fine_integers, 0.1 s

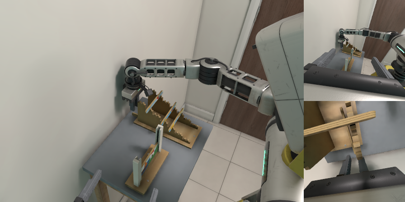R 592 -275 922, 0 0 -100, 11 99 0, 21. L 380 201 1224, 12 -97 -23, -99 -11 -8, 110. Base. Camera 259 393 1685, 25 -67 -70, -92 -38 3
59185,-27505,92191,-1801,-31347,51,2090,38036,20116,122420,14363,-13730,12235,11000,0,0,0

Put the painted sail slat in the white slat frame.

59185,-27506,91891,-1810,-31348,44,2090,38028,20128,122439,14362,-13730,12235,11000,1,0,0
